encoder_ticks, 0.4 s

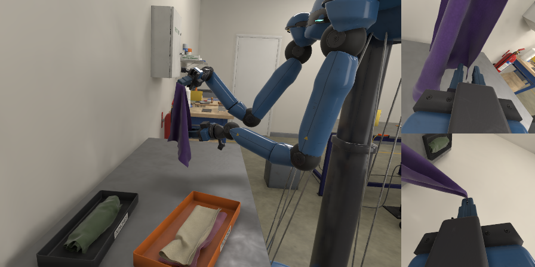R joints 16 23 113 73 -89 -166, 593 -139 407, 47 86 -19, -40 40 82, 2. L joints -42 2 98 -20 -24 38, 537 -153 178, 81 -54 -22, -47 -83 30, 24. Torso joints 756. Base. Camera 414 1003 469, 7 -97 -24, -100 -8 5
2228,2310,3328,2883,1031,158,2,1570,2075,3160,1818,1771,2483,24,756,0,0,2048

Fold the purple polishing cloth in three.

2228,2310,3327,2884,1031,158,0,1571,2075,3160,1821,1771,2480,0,756,0,0,2048
